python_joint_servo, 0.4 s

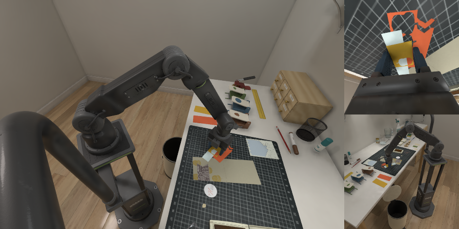R joints 18 56 89 -1 34 -32, 449 -199 775, 1 -1 -100, 27 -96 2, 51. Camera 61 -429 1390, 36 62 -70, 86 -50 0
arm.servo_j([0.314, 0.978, 1.562, -0.022, 0.591, -0.565])
arm.gripper.move(0.051)

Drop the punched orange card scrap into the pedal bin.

arm.servo_j([0.316, 0.991, 1.559, -0.015, 0.587, -0.572])
arm.gripper.move(0.023)
